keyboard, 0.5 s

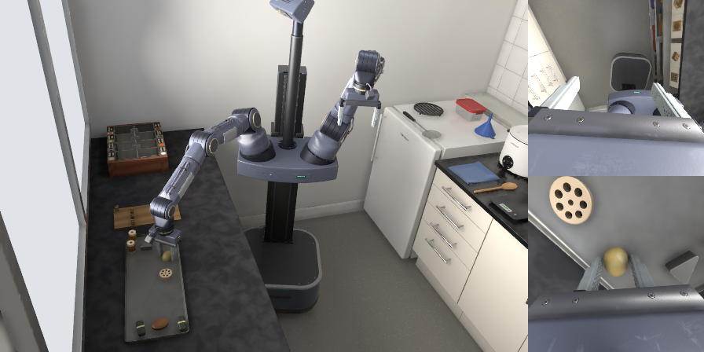R -306 1226 1270, 0 100 1, -94 0 35, 44. L 367 731 1459, 0 100 0, -100 0 2, 110. Base. Camera 1248, 3 56 83, 100 -5 0

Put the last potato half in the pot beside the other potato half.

R> f2 x4
